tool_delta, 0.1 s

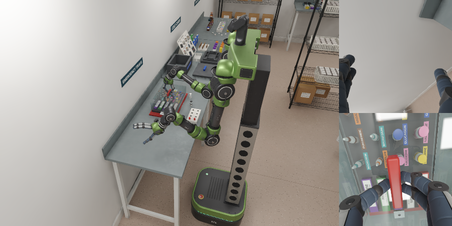R -26 1224 1911, 4 100 -2, 95 -4 -31, 12, tips 0 -15 144, 12 14 146, -12 14 146. L -202 1046 1144, -94 33 -11, 33 94 1, 126, tips 0 75 145, 12 -74 147, -12 -74 147. Base. Camera 1364, -1 61 79, 100 2 0

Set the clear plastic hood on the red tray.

R499500506500500500488t500523489i500479490m500479490 L500500500 B500500500
